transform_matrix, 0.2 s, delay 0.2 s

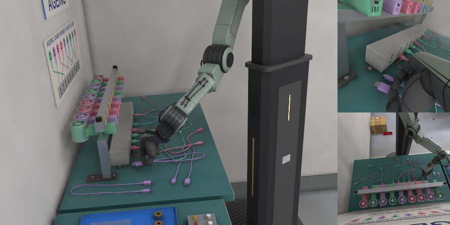R 5 563 23, 8 29 -95, 97 -25 0, 0, tips 22 45 128, 25 63 131, 8 53 78, -13 50 69. Base. Camera -1086 1090 713, 80 -47 -38, -53 -84 -7
matrix: 0.235 0.969 0.080 0.005 0.923 -0.248 0.295 0.563 0.305 0.005 -0.952 0.023; gripper: 0.000; thumb: 0.022 0.045 0.128; index: 0.025 0.063 0.131; middle: 0.008 0.053 0.078; ring: -0.013 0.050 0.069
base: 0.000 0.000 0.000

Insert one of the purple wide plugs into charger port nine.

matrix: 0.178 0.982 0.068 0.000 0.914 -0.190 0.358 0.551 0.365 -0.002 -0.931 0.076; thumb: 0.023 0.051 0.126; index: 0.026 0.058 0.127; middle: 0.008 0.054 0.077; ring: -0.013 0.051 0.068
